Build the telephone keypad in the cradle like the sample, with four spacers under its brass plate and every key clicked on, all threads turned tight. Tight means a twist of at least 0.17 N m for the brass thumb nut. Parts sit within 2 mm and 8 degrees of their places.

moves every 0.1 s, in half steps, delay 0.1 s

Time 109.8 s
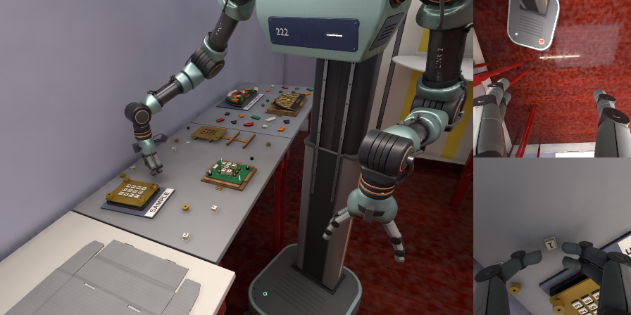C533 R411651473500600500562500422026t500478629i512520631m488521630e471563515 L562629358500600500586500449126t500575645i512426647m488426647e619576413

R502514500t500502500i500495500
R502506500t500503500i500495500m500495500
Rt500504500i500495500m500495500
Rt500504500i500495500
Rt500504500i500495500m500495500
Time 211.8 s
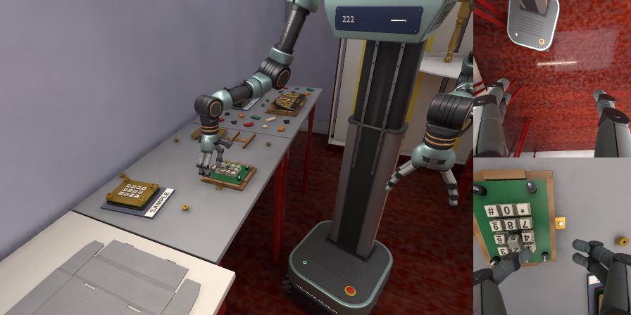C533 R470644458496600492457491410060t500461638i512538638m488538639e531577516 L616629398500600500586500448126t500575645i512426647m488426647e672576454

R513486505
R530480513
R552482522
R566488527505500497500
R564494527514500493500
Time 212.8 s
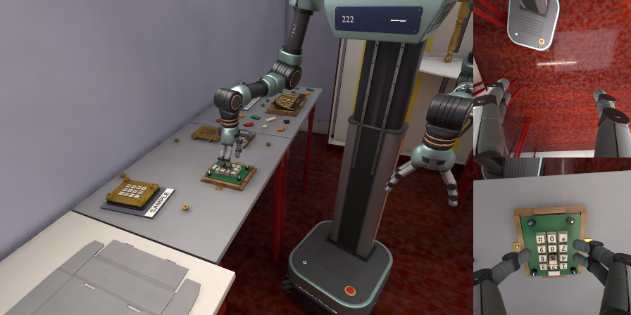C533 R489640466500600500457500410060t500461638i512538638m488538639e543580524 L615629398500600500586500448126t500575645i512426647m488426647e672576454

hold
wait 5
R504498501
hold
hold
hold
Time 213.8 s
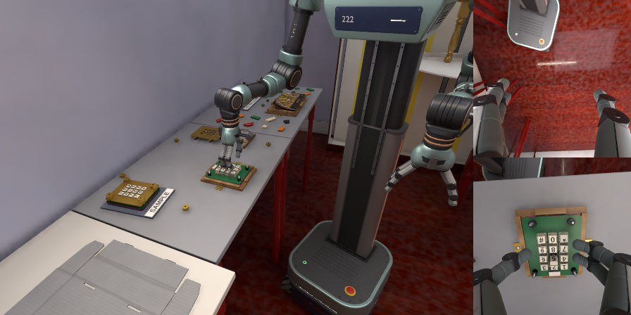C533 R489640466500600500457500410060t500461638i512538638m488538639e544580524 L615629398500600500586500448126t500575645i512426647m488426647e672576454

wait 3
R482500488498500502500
R464502476493500503500
R457502472493500505500
R459504472493500505500
R460504470493500503500
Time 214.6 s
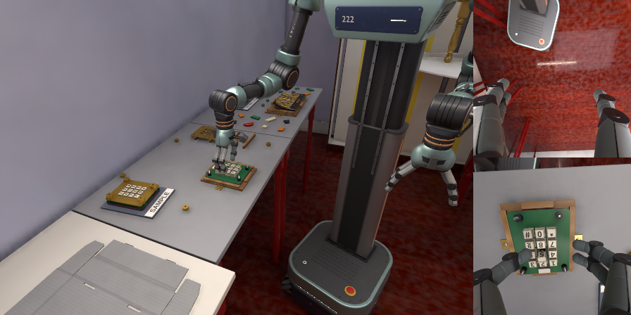C533 R481641461498600496457496410060t500461638i512538638m488538639e538579519 L615629398500600500586500448126t500575645i512426647m488426647e672576454

R463504473493500503500
R477506485495500503500
R493512494
R502512500
R503512503
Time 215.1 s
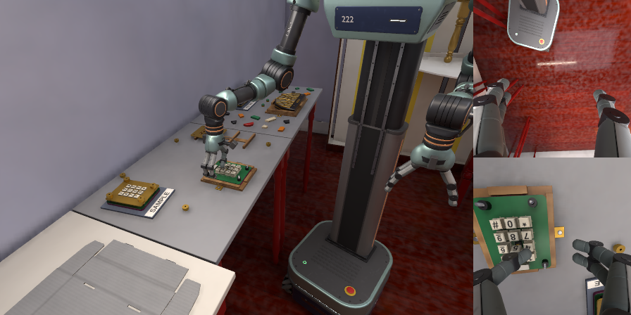C533 R475643456497600492457492410060t500461638i512538638m488538639e534578515 L615629398500600500586500448126t500575645i512426647m488426647e672576454

R504530501
R502548500
R502546500
R502542500t500498505
R493502496498500500500
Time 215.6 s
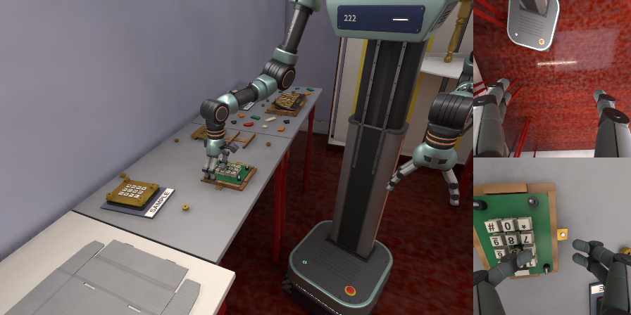C533 R475647457496600494457493410057t500464632i512538638m488538639e533577513 L617629399500600500586500448126t500575645i512426647m488426647e672576454

R493500496498500500500t500496508m500499499
Rt500496505
Rt500498504
R499512504t500500503
R499510504
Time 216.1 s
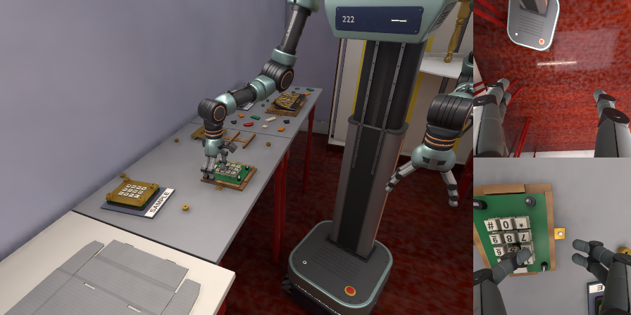C533 R474645456497600495457494410060t500460638i512538638m488537638e533578512 L616629398500600500586500449126t500575645i512426647m488426647e672576453

R499510504
R499508504
hold
R501506504t500499501
R501504504
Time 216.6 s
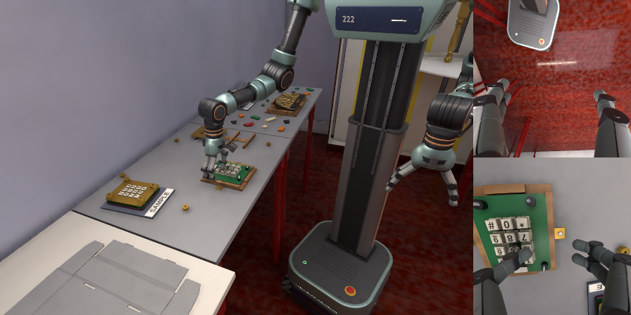C533 R474645456497600495457494410060t500461639i512538638m488537638e533578513 L616629398500600500586500448126t500575645i512426647m488426647e672576454

R501502504t500499500
R501500504
R501494504498500502500
R502482502496500501500t500499499
R503478503494500501500t500500499
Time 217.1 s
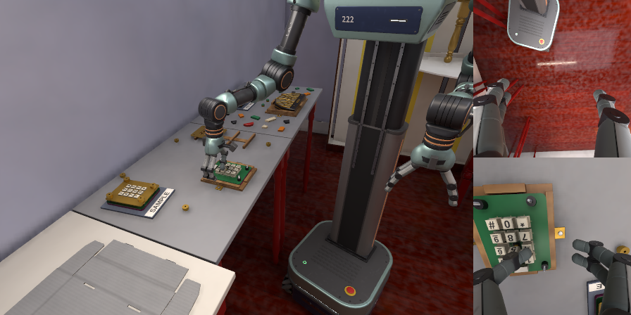C533 R474644456497600493457493410060t500460639i512538638m488537638e534578515 L615629398500600500586500448126t500575645i512426647m488426647e672576454

R503486503t500501499
Rt500501499
hold
hold
hold
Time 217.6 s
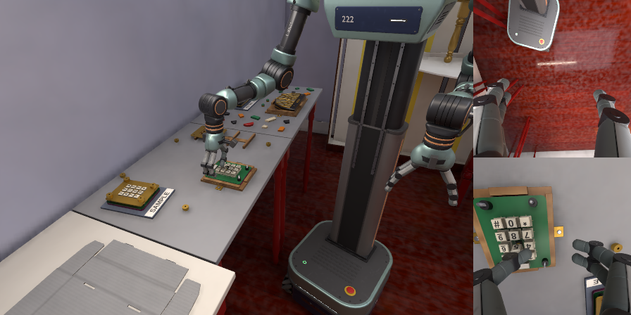C533 R475642456496600491457491410059t500461637i512538638m488537638e534578516 L615629398500600500586500448126t500575645i512426647m488426647e672576454

hold
hold
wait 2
R519496515502500498500
R537494527507500497500
R546494533507500497500
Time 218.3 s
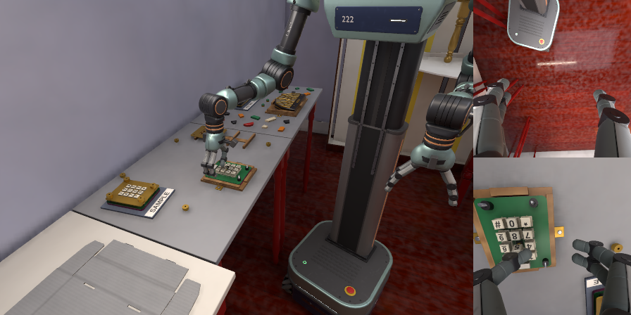C533 R476642457497600492457491410059t500461637i512538638m488537638e535578517 L615629398500600500586500448126t500575645i512426647m488426647e672576454

R546492531507500497500
R546492531507500497500
R541494528507500497500
R525498516
R511498507
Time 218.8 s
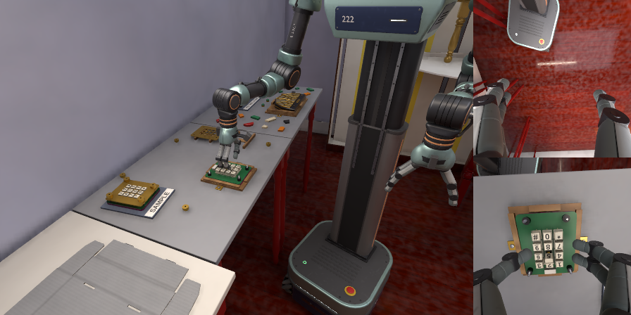C533 R488640465499600498457498410059t500461637i512538638m488537638e543580524 L615629398500600500586500448126t500575645i512426647m488426647e672576454

hold
hold
hold
R498500502500496500500t500505495i500492492m500492493
R495500503500492500500t500512492i500488492m500488492
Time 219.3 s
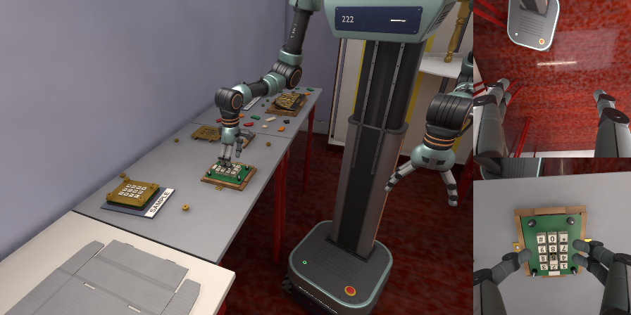C533 R489640466499600499458499409059t500461637i512537638m488537638e544580525 L615629398500600500586500448126t500575645i512426647m488426647e672576454

R492500506500486500500t500511493i500489493m500489494
R488500510500480500500i500491498m500491498
R483500511500476500500t500503499
R483500511500476500500t500502500i500495500m500495500
R484500509500476500500t500503500i500496500
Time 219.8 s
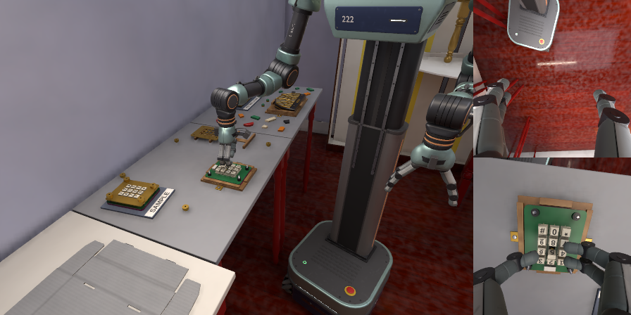C533 R485641468500600499476499403032t500473629i512522631m488522631e540579526 L615629398500600500586500448126t500575645i512426647m488426647e672576454

R484500509500476500500t500505500i500500499m500500499
R488504508500480500500t500506499i500499499m500499499
R492506506500486502500t500502500i500499500m500499500
R497506503t500499500
R502508502500498500500t500500499i500497499m500497499
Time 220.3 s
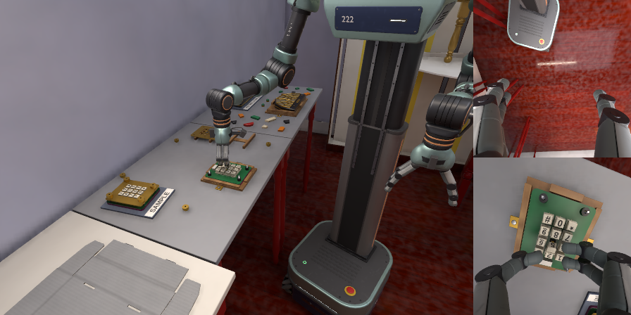C533 R481642470500600499491499400025t500478629i512520630m488520630e537578527 L615629398500600500586500448126t500575645i512426647m488426647e672576454

R502508502t500501500i500499500m500499500
R502506500
R502504500i500501501m500501501
R502502500
hold
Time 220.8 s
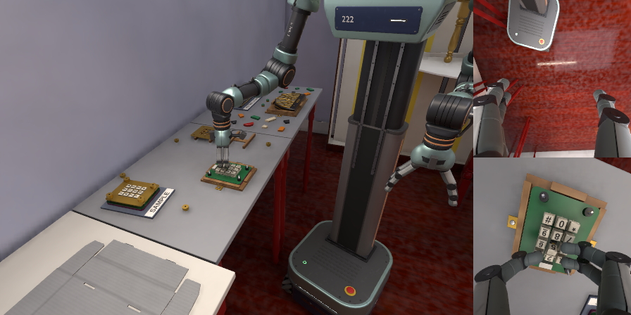C533 R481644470500600499492499400024t500479629i512520631m488520631e538579526 L615629398500600500586500448126t500575645i512426647m488426647e672576454

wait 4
R502502500
R502506500
R502510500
R502512500
R502512500
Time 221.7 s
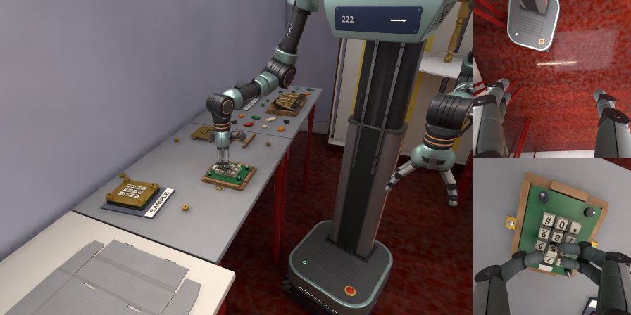C533 R482646470500600499492499400024t500479629i512520631m488520631e538579526 L615629398500600500586500448126t500575645i512426647m488426647e672576454

R502508500
hold
hold
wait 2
Rt500504500i500496500m500496500
Rt500505500i500495500m500495500
